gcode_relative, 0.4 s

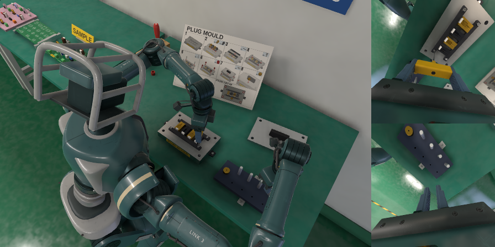R 381 -401 182, -1 0 -100, 97 -24 -1, 16. L 347 -88 157, 3 -6 -100, 79 61 -1, 75. Base. Camera -48 -517 944, 37 49 -79, 82 -57 2

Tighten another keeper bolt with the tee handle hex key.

T2 G91 G1 X0.6 Y0.8 Z12.0 A0.0 B0.1 C1.7 S65.8
